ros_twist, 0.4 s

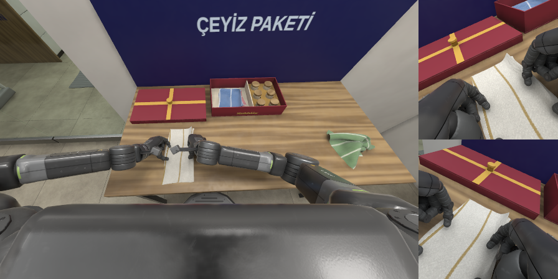R 338 94 23, -6 32 -95, 99 12 -2, 32, tips 15 15 124, 15 79 125, 6 43 74, -10 40 66, -21 39 60. L 331 195 22, -2 -32 -95, -100 2 2, 32, tips 15 -15 124, 15 -79 125, 6 -43 74, -10 -40 66, -22 -39 59. Base. Head 0 60. Camera 63 2 616, 49 0 -87, 0 -100 0

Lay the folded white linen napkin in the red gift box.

right_twist: {linear: {x: -0.002, y: 0.000, z: -0.020}, angular: {x: 0.00, y: 0.00, z: 0.00}}
right_gripper: {position: 0.032}
right_thumb: {thumb_x: 0.000, thumb_y: 0.000, thumb_z: 0.000}
right_index: {index_x: 0.000, index_y: 0.000, index_z: 0.000}
right_middle: {middle_x: 0.000, middle_y: 0.000, middle_z: 0.000}
right_ring: {ring_x: 0.000, ring_y: 0.000, ring_z: 0.000}
right_little: {little_x: 0.000, little_y: 0.000, little_z: 0.000}
left_twist: {linear: {x: 0.000, y: 0.000, z: -0.021}, angular: {x: 0.00, y: 0.00, z: 0.00}}
left_gripper: {position: 0.031}
left_thumb: {thumb_x: 0.000, thumb_y: 0.000, thumb_z: 0.000}
left_index: {index_x: 0.000, index_y: 0.000, index_z: 0.000}
left_middle: {middle_x: 0.000, middle_y: 0.000, middle_z: 0.000}
left_ring: {ring_x: 0.000, ring_y: 0.000, ring_z: 0.000}
left_little: {little_x: 0.000, little_y: 0.000, little_z: 0.000}
cmd_vel: {linear: {x: 0.000, y: 0.000}, angular: {z: 0.000}}
head: {pan: 0.00, tilt: 0.00}
